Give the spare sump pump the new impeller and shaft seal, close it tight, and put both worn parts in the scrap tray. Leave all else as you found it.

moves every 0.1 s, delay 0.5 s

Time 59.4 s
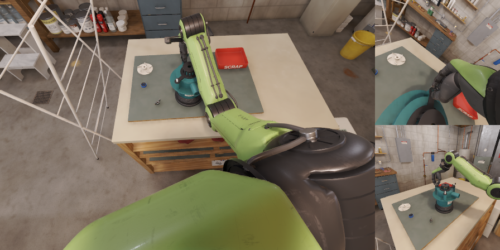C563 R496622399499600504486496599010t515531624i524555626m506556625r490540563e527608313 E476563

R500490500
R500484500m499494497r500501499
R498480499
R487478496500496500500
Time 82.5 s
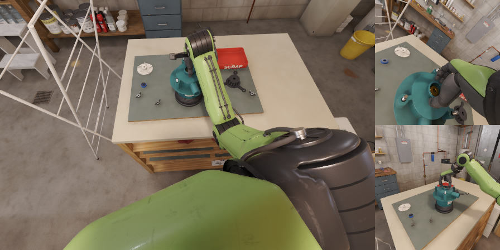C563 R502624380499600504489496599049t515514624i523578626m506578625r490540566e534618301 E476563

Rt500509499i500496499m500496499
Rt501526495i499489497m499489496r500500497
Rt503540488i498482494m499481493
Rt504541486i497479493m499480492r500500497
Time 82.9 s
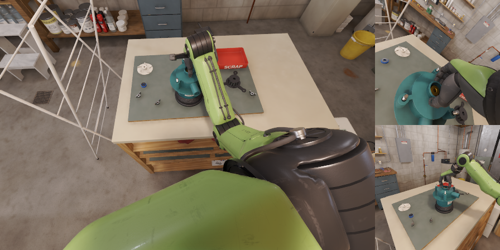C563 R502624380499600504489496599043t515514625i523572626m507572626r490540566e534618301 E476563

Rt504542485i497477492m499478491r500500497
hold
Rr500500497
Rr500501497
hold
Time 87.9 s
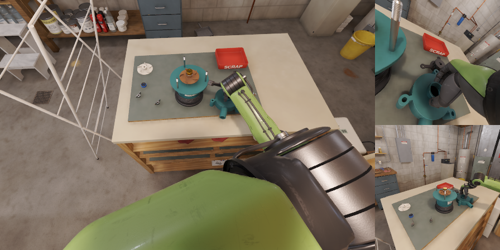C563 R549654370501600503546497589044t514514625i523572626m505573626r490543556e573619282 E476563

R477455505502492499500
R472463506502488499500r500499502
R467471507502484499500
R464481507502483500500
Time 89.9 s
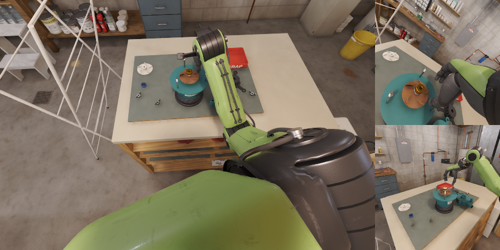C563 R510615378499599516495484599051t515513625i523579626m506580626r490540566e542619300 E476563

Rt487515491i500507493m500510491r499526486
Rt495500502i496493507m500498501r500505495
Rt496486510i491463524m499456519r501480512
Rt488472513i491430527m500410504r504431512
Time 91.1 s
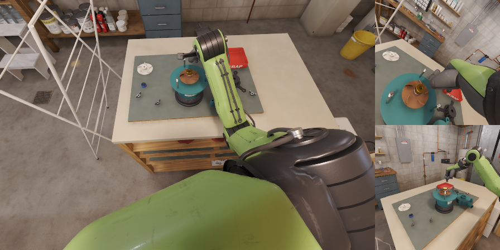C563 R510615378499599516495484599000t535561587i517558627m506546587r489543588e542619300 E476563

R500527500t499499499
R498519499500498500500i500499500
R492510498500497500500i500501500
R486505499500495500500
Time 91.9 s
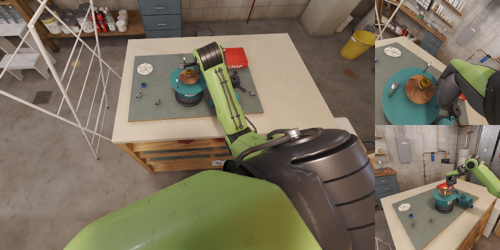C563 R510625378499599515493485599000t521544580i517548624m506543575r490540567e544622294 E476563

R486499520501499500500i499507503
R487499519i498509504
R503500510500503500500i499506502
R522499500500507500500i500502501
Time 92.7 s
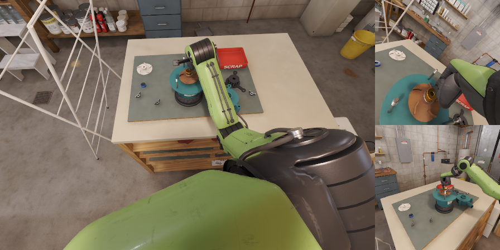C563 R502626386498599515487485598000t521544580i517547624m506543575r490540567e537620299 E476563

R485500504
R490500512500498500500i499503501
R490500516i499504502
R488499518500499500500i499506503
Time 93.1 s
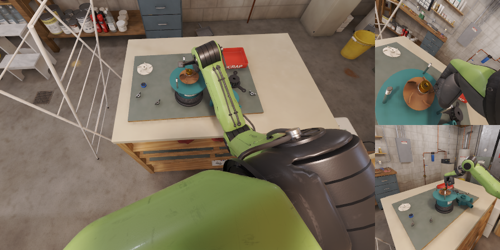C563 R509626381499599515493484599000t521544580i517548624m506543575r490540567e542621295 E476563

R486500518500499500500
R491501515
R509500508500503500500
R524499500500507500500
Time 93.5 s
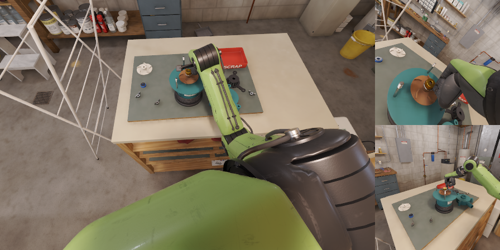C563 R505626380498599515489485598000t521544580i518542622m506543575r490540567e539622295 E476563

R522499484i500501500
R511500470
R496500475500498500500
R487499489500495500500
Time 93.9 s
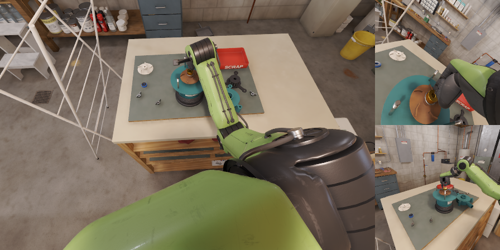C563 R503626386498599515487485598000t521544580i517547624m506543575r490540567e538620299 E476563

R486500504500495500500i500502501
R490501512
R490500517i499505502
R489500520i498509503
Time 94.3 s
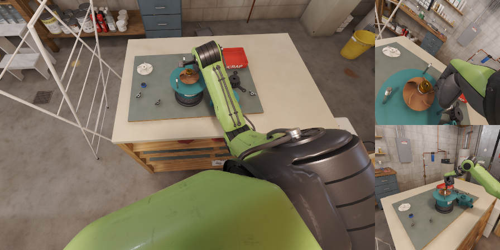C563 R509626381499599515493484599000t521544580i518546624m506543575r490540567e543621295 E476563

R486500520500499501500i498511504
R487501518i498509503
R505500510500503500500i499506502
R524498499501507500500i500501500
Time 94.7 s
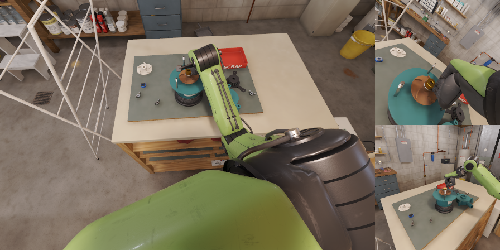C563 R505626380499599515488485598000t521544580i519540622m506543575r490540567e539622295 E476563

R525498482i500497499
R515500470500502500500
R504500477
R499500491i500499500
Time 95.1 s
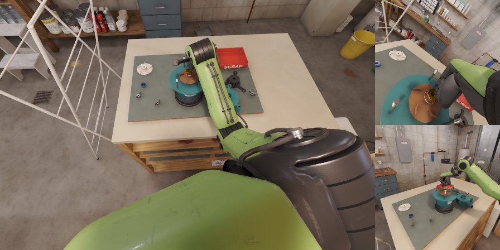C563 R502626386498599515487485598000t521544580i517548625m506543575r490540567e537620298 E476563

hold
R500501501
hold
hold
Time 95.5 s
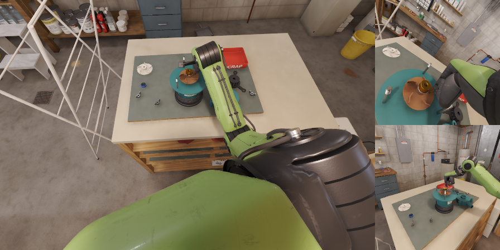C563 R509626381499599516494484599000t521544580i517549625m506543575r490540567e543622295 E476563

R493500503500498500500
R488501507500497500500
R488500511500497500500
R490500512500497500500
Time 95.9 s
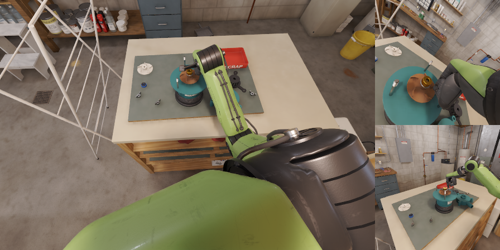C563 R510626378499599516494484599000t521544580i517547624m506543575r490540567e545622294 E476563

R487499509500497500500
R484499505500496500500
R482499499501495500500
R484499493501495500500i500499500
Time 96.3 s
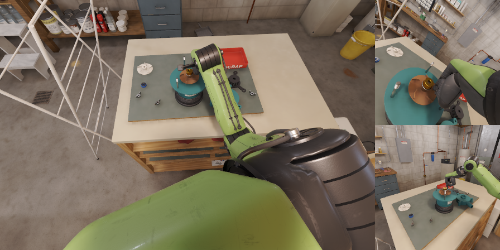C563 R508626380499599515491484598000t521544580i517547624m506543575r490540567e542622295 E476563

R489499487500496500500
R494500484500497500500i501497499
R501500484
R507500485500501500500i500496499
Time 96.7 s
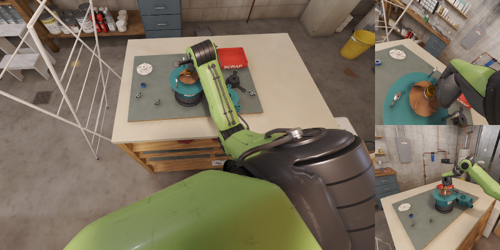C563 R503626383498599515487485598000t521544580i517549625m506543575r490540567e537621297 E476563

R512500489500503500500i500494498
R517500494499504499500i500496499
R522500501499506499500i500496499
R520500507500506500500
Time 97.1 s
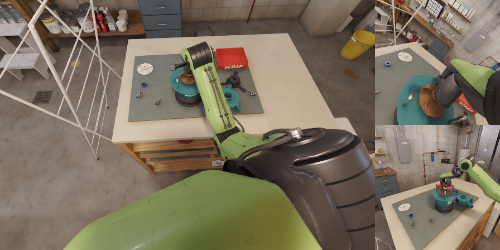C563 R498626380497599516481484597000t521544580i517552626m506543575r490540567e535622295 E476563

R512501512500505500500i499502501
R504500515500503500500
R498499516i499504501
R493499515501499500500i499503501
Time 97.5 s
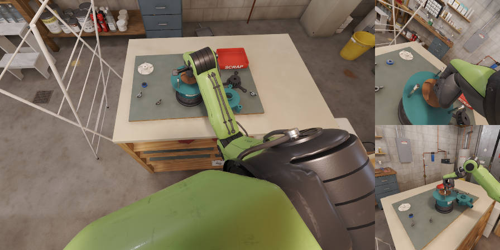C563 R502626375498599515483484597000t521544580i518545624m506543575r490540567e539624292 E476563

R488499511501497500500i499502501
R482499506500495500500i499503501
R481499499500495500500i500502501
R483499493500495500500
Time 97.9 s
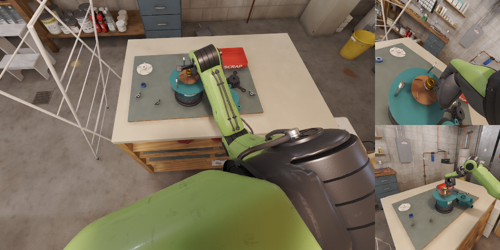C563 R507626379499599515490485598000t521544580i518544623m506543575r490540567e541622294 E476563

R490499488500496500500
R495500485500497500500i500498499
R501500485
R506500485500501500500
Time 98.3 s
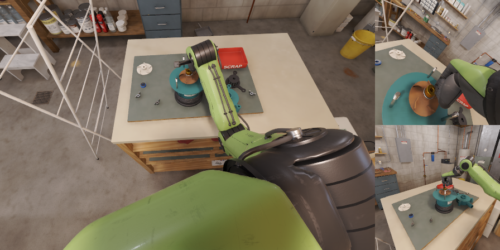C563 R503626383498599515486485598000t521544580i517549625m506543575r490540567e537621297 E476563

R513500489500503500500
R517500494500505500500i499500500
R518500501500505500500i499501501
R516500507500505500500
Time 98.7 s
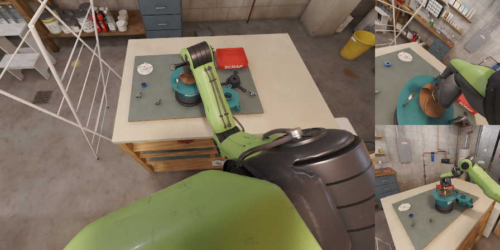C563 R498626380497599515481484597000t521544580i517550625m506543575r490540567e535622295 E476563

R511501512500505500500i499504501
R505500515i499503501
R499500516
R493500516500499500500i498507503
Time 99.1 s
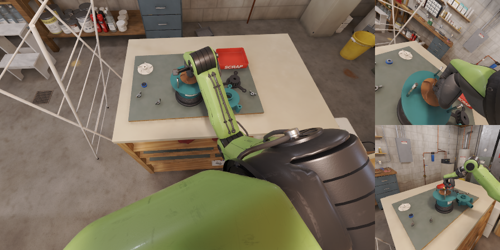C563 R502626376497599516484484597000t521544580i518545623m506543575r490540567e539624292 E476563

R487500513500497500500i498507503
R482500508500496500500i499506502
R481500500500495500500i499504501
R483499493500495500500
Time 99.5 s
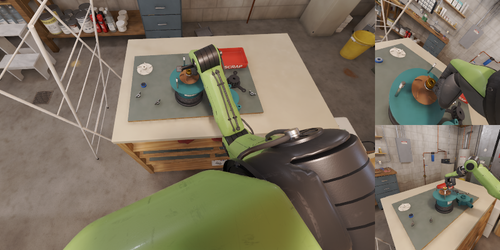C563 R507626379498599516490484598000t521544580i518541621m506543575r490540567e542622295 E476563

R490499488500496500500i499503501
R496499485500497500500i499502501
R501500485i500499500
R506500485500501500500
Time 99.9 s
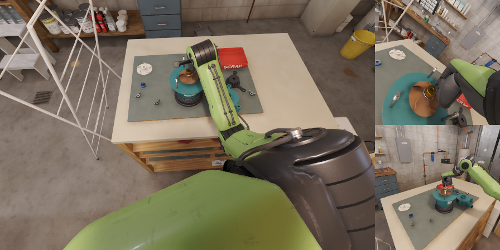C563 R503626383498599515487485598000t521544580i517550625m506543575r490540567e537621297 E476563

R512500488500503500500i501492498
R518500493500505500500i501492498
R523501500499506499500
R523501507500506500500i500498499
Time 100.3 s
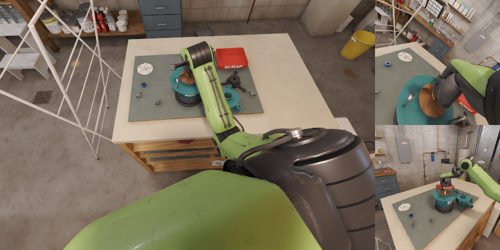C563 R498626380497599515481484597000t521544580i516555626m506543575r490540567e534622295 E476563

R514501513500505500500i499501500
R504500516i499502501
R496499515
R493499514500499500500
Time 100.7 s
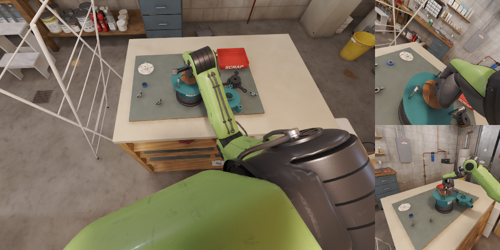C563 R502625375497599516484484597000t521544580i518547624m506543575r490540567e540624292 E476563

R487499511500497501500i499503501
R482499507500496500500
R481499499500495500500
R484499493501495500500i500499500
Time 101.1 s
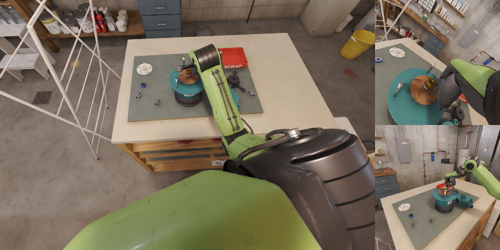C563 R506626379498599515490485598000t521544580i518545623m506543575r490540567e541622294 E476563

R491499488501496500500i500499500
R496500485500497500500i500498499
R501500485
R506501485500501500500i500497499
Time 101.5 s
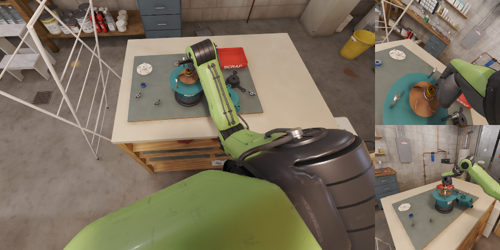C563 R502626384498599515487485598000t521544580i517550625m506543575r490540567e537620297 E476563

R512500488500503500500i501494498
R518500493499505499500i501492498
R523501500499506499500i501490497
R522500507500506500500i500496499
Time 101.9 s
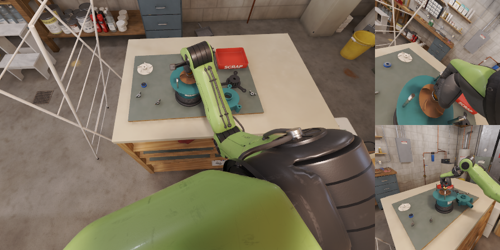C563 R498625380497599516481484597000t521544580i516552626m506543575r490540567e534622295 E476563

R514500512500505500500i500501500
R505500515500503500500i499503501
R504499515500503500500i499504502
R508498513500504500500
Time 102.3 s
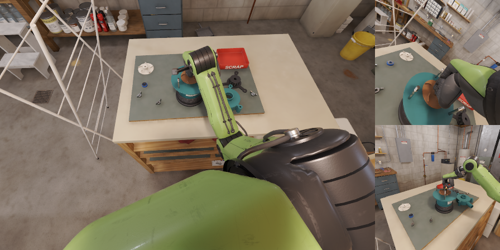C563 R502625376497599515484484597000t521544580i518546624m506543575r490540567e539623292 E476563

R507499509i499504501
hold
R501500500i500502501
Ri500502501
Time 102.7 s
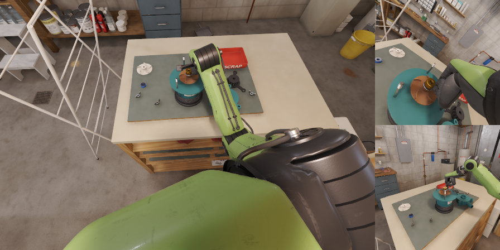C563 R507626379498599515490485598000t521544580i518543622m506543575r490540567e542622295 E476563

R500500499
R496500495500498500500
R491501491500496500500
R489500497500496500500
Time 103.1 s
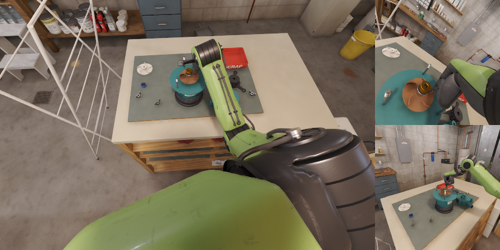C563 R509625383499599515494485599000t521544580i517546624m506543575r490540567e542620297 E476563

R489499506
R487499509500497500500
R484500506500496500500i500498499
R483500500500495500500
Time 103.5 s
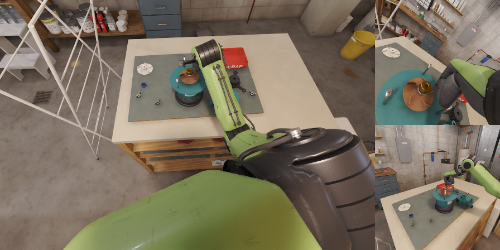C563 R509625382499599515493485599000t521544580i517548625m506543575r490540567e542621297 E476563

R484500493500495500500i500497499
R489499488500496500500i500497499
R494500485500497500500i500497499
R501500484i500496499
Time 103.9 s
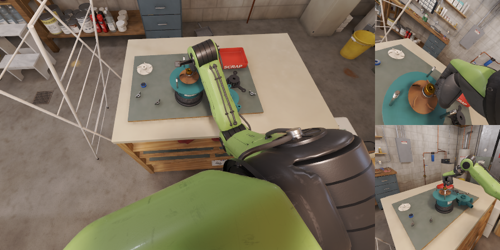C563 R504625383498599515488485598000t521544580i517550625m506543575r490540567e538621297 E476563

R506500485500501500500
R512500488500503500500
R518500493500505500500i501492498
R522500500500506500500i501494498
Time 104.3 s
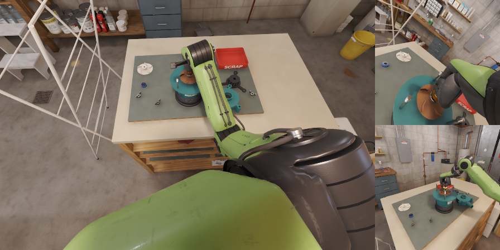C563 R499625381497599515482485597000t521544580i517551626m506543575r490540567e535621296 E476563

R520500507500506500500
R511501513499505499500i500501500
R503500515i500502501
R498499515
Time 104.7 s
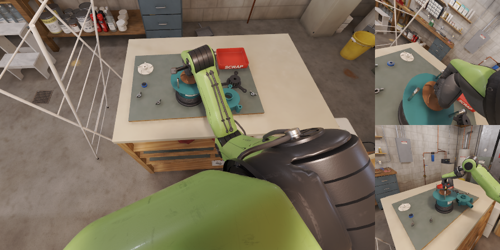C563 R500625376497599516482484597000t521544580i517549625m506543575r490540567e538623292 E476563

R493499515501499500500i499503501
R487499513501497501500i499504501
R481499508501496501500i499504501
R479499499500495500500i499504501
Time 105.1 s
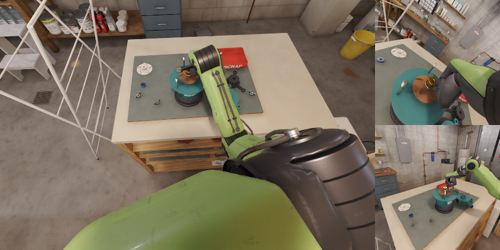C563 R506625378498599515489485598000t521544580i518545623m506543575r490540567e541622294 E476563

R482499492500495500500i499504501
R490499487500496500500
R496500484500497500500
R502500485
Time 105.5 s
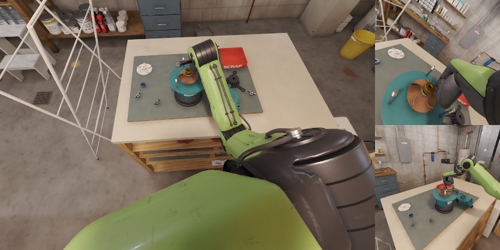C563 R504625383498599515488484598000t521544580i518546624m506543575r490540567e538621297 E476563

R506500485500500500500
R512500488500503500500
R519500493500505500500i499500500
R521500501500506500500i499502501
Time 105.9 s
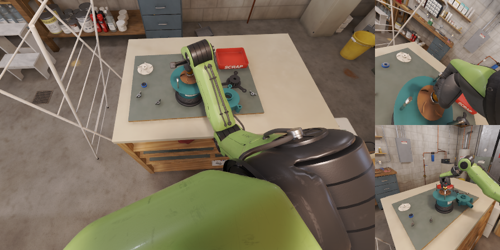C563 R499625381497599515482484597000t521544580i517548625m506543575r490540567e535621296 E476563

R517500508500505500500i499503501
R510501513499504500500i499504501
R504500516500503500500
R498499516500501500500i499506502
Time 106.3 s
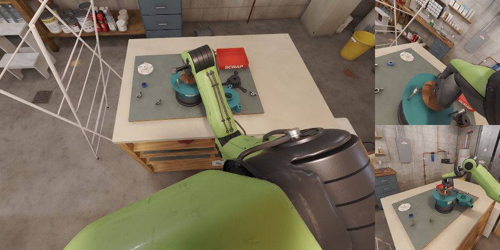C563 R500625376497599516482484597000t521544580i517547624m506543575r490540567e538623292 E476563

R493499516500499500500i498510504
R487500513500497500500
R483501507500495500500i499504501
R483499499500495500500i500498499
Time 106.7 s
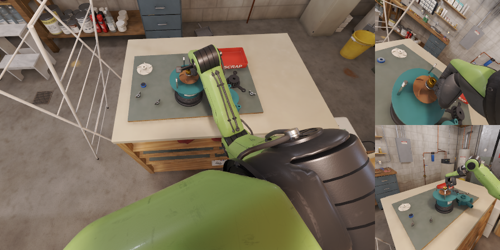C563 R506625377498599515489484598000t521544580i518544623m506543575r490540567e541623294 E476563

R487499493500495500500i501497499
R492499489500496500500i500499500
R495500486500497500500
R501500484i500499500
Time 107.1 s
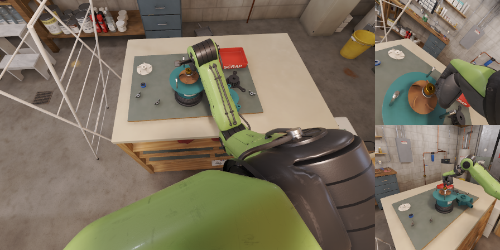C563 R504625383498599515488485598000t521544580i517551626m506543575r490540567e538620297 E476563

R506500485500501500500
R513500489500503500500
R516500495500505500500
R516500502500505500500
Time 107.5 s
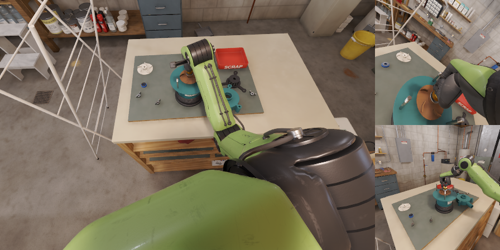C563 R499625381497599515481485597000t521544580i517549625m506543575r490540567e534621296 E476563

R514500508500505500500
R510500512500505500500
R505499516
R499499517
